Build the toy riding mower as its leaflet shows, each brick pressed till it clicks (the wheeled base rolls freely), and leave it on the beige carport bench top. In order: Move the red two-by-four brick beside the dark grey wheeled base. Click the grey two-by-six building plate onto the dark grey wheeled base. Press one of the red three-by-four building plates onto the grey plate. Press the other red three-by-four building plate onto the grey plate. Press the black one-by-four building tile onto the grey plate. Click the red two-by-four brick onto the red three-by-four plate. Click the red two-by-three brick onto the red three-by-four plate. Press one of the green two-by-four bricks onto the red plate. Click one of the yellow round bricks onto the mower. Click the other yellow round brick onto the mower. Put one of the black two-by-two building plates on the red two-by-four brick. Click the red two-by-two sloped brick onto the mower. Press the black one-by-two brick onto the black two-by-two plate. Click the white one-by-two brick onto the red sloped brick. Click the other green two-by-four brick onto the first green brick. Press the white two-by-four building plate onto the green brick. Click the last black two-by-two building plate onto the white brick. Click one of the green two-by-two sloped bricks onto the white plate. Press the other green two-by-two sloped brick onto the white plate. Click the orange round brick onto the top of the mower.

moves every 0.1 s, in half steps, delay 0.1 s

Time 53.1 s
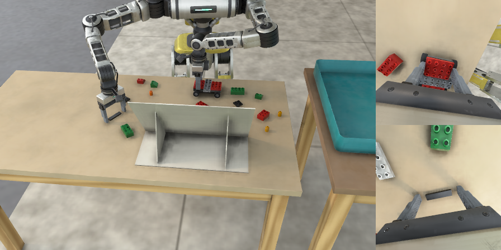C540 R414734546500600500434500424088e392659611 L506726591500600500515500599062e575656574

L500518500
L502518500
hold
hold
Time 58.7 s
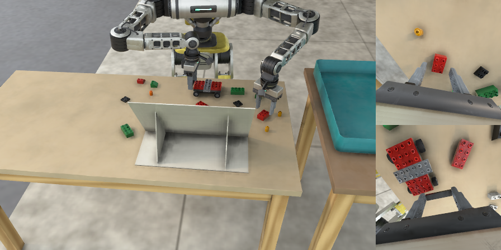C540 R505718584500600500478500403063e434659576 L575726541499600500426500567055e620653595

R601512542500484500500
R564512527
R520510508500496498500
R500506500
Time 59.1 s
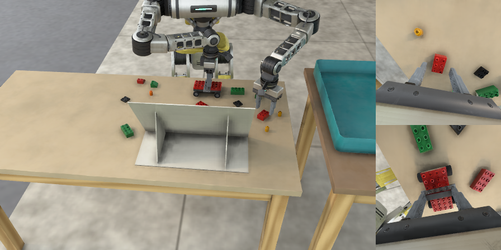C540 R520720590499600500485499401063e450661573 L575726541499600500426500567055e620653595

hold
hold
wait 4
R504504498
R508510496
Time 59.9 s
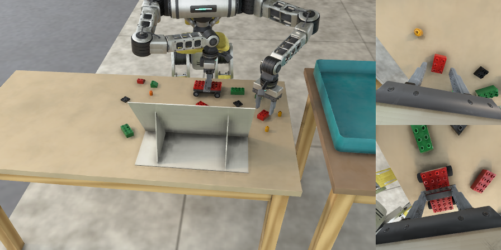C540 R519721590500600500485500401063e449662573 L575726541500600500426500567055e620653595

R506510498
R500508500
R496508504
R496508506
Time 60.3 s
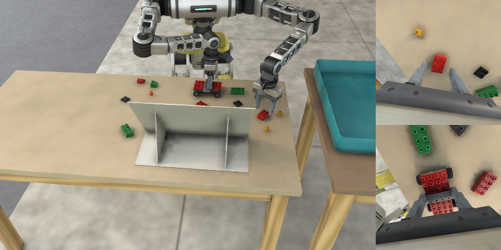C540 R520723589500600500485500401063e450663573 L575726541500600500426500567055e620653595

R498504502
R500504500
R502512500
R502520500
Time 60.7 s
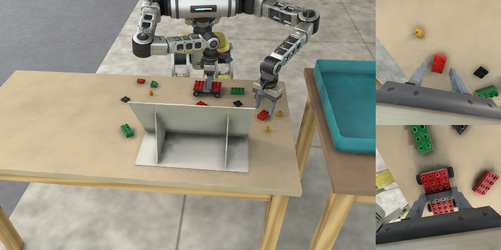C540 R520724590500600500485500401063e450663573 L575726541500600500426500567055e620653595

R498520500
hold
hold
hold
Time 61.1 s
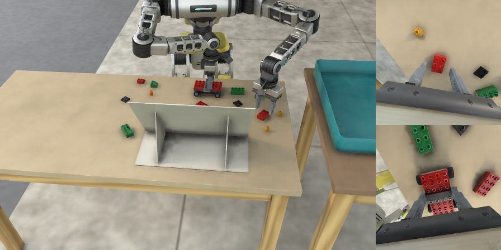C540 R520724590501600500485500401063e450663573 L575726541500600500426500567055e620653595

R498522500
R498524500
hold
hold
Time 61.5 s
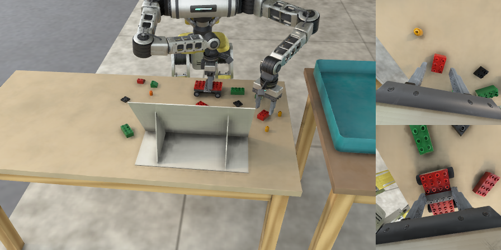C540 R521724590501600500485500401063e450663573 L575726541500600500426500567055e620653595

hold
R496512500
R496504500500500502514
R496500500500500500511
R498500500500500500500
